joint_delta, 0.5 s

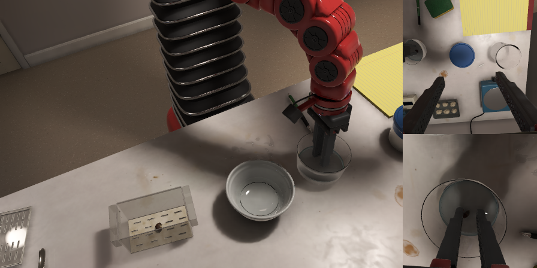R joints 16 24 -21 0 -18 -24 -56, 682 -24 30, 14 -3 -99, -99 10 -14, 20. L joints 32 37 -17 2 12 -38 5, 700 224 349, 0 0 -100, 0 100 0, 80. Torso joints 718. Camera 989 -363 619, -63 17 -76, 38 92 -11

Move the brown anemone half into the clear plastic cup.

R595504434512484471514500 L502499498500500500501500 T501
